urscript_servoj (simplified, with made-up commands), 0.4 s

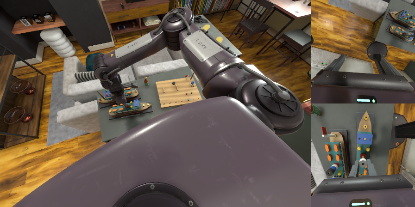R joints 89 13 -109 90 -70 0 87, 449 -14 161, -1 1 -100, -98 19 1, 23. L joints 12 140 4 117 -78 51 119, 348 384 499, 0 0 -100, 0 -100 0, 110. Torso joints 866. Base. Head -31 65. Camera 108 -30 737, 36 -23 -90, -52 -85 0
right: servoj([1.5602, 0.2345, -1.8991, 1.5723, -1.2293, -0.0063, 1.5250])
right: rq_move(203)
left: servoj([0.2047, 2.4432, 0.0614, 2.0474, -1.3608, 0.8898, 2.0811])
left: rq_move(0)
set_torso([0.866])
set_base([0.000, 0.000, 0.0000])
set_head([-0.5483, 1.1266])

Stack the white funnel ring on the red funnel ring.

right: servoj([1.5516, 0.2305, -1.9065, 1.5725, -1.2237, -0.0223, 1.5291])
right: rq_move(213)
set_base([0.000, 0.000, 0.0001])
